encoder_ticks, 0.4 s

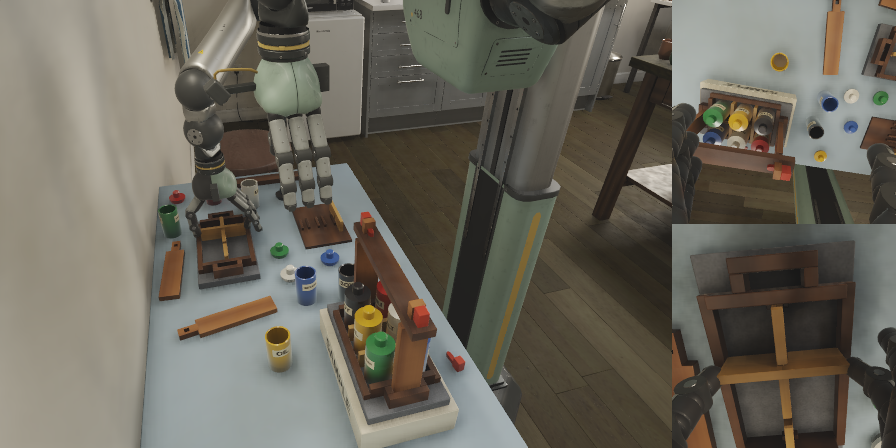R joints 80 13 -112 72 -64 -1 -29, 556 -84 55, -2 0 -100, -100 2 2, 93, tips 0 -56 145, 23 78 145, 0 54 147, -23 78 145. L joints 138 47 -131 122 -71 24 -107, 455 265 364, 0 0 -100, 9 -100 0, 126, tips 0 76 145, 23 -74 147, 0 -74 147, -23 -74 147. Torso joints 836. Base. Camera 552 812 657, -23 -79 -57, -96 28 0
2963,2199,769,2863,1315,2042,1717,93,0,-56,145,23,78,145,0,54,147,-23,78,145,3618,2578,563,3434,1235,2326,828,126,0,76,145,23,-74,147,0,-74,147,-23,-74,147,836,0,0,2048

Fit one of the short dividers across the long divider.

2957,2196,766,2851,1321,2043,1711,77,0,-36,145,23,78,145,0,23,145,-23,78,145,3618,2577,563,3433,1236,2326,828,126,0,76,145,23,-74,147,0,-74,147,-23,-74,147,836,0,0,2048
